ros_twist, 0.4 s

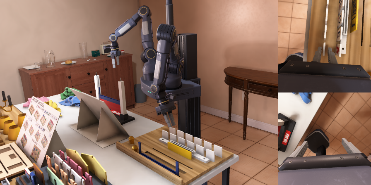R 269 -411 297, 0 0 -100, -52 -85 0, 110. L 217 462 88, -13 42 -90, 95 30 0, 20. Base. Camera 865 1778 737, -32 -90 -29, -93 35 -7

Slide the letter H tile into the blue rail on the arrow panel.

right_twist: {linear: {x: 0.000, y: -0.001, z: 0.000}, angular: {x: 0.00, y: 0.00, z: 0.00}}
right_gripper: {position: 0.110}
left_twist: {linear: {x: -0.002, y: -0.007, z: -0.035}, angular: {x: 0.00, y: 0.00, z: 0.00}}
left_gripper: {position: 0.020}
cmd_vel: {linear: {x: 0.000, y: 0.000}, angular: {z: 0.000}}
